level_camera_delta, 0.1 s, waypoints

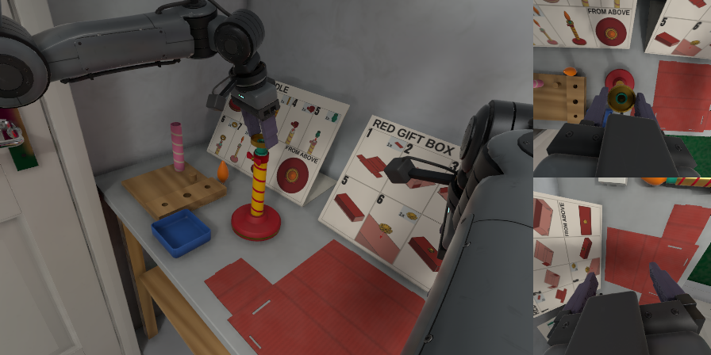R 264 303 293, 21 94 26, -43 33 -84, 94. L 13 290 614, 24 95 20, 62 1 -79, 49. Base. Camera 540, 4 54 84, 100 -7 0

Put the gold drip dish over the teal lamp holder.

R500499500 L500510500499499500489 B500499500
